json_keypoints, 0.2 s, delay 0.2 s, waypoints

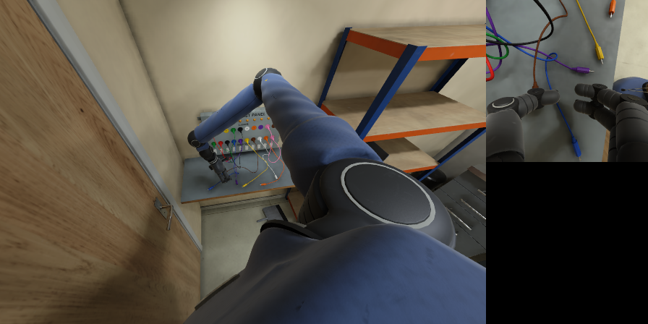R 673 -457 56, -18 -32 -93, -89 45 2, 23, tips 0 -23 159, 15 22 160, -15 22 160. Base. Head -44 46. Camera 115 -65 907, 49 -48 -73, -70 -72 0
{"arm": {"points": [694.6, -419.0, 167.5, 692.1, -466.9, 55.5, 654.1, -447.7, 56.2], "thumb": [0.0, -23.2, 158.7], "index": [15.2, 21.5, 160.0], "middle": [-15.2, 22.2, 159.7]}, "base": [0.0, 0.0, 0.000], "head": [-0.772, 0.809]}

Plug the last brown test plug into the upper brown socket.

{"arm": {"points": [739.7, -450.0, 160.8, 737.5, -498.2, 48.8, 699.2, -478.4, 49.3], "index": [15.2, 21.4, 160.1], "middle": [-15.2, 22.7, 159.8]}, "base": [0.3, -0.3, 0.000]}
